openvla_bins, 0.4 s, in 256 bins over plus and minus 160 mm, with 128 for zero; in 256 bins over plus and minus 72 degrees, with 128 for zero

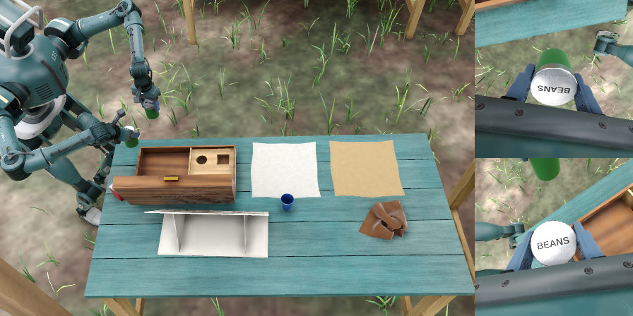R -438 -105 1775, 29 -5 96, 92 30 -26, 56. L -371 -220 1859, 4 57 82, -92 -31 26, 56. Base. Camera 1558, -4 -58 -82

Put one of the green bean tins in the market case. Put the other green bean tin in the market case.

128 128 128 128 128 128 112 128 128 128 128 128 128 111 137 180 123
